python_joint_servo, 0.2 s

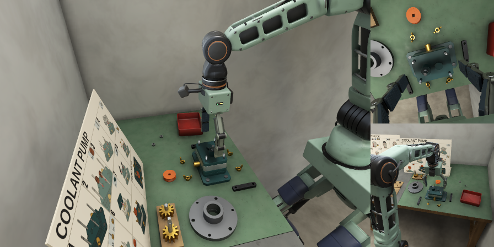R joints -2 17 -15 98 5 66 -13, 490 -83 111, -1 0 -100, -1 -100 0, 118. Torso joints 243. Base. Camera 687 426 522, -19 -82 -54, -97 23 -2
arm.servo_j([-0.043, 0.297, -0.267, 1.703, 0.079, 1.160, -0.235])
arm.gripper.move(0.118)
torso.move(0.243)
base.move(0.000, 0.000, 0.000)

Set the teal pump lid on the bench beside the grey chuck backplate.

arm.servo_j([-0.038, 0.311, -0.263, 1.740, 0.088, 1.104, -0.243])
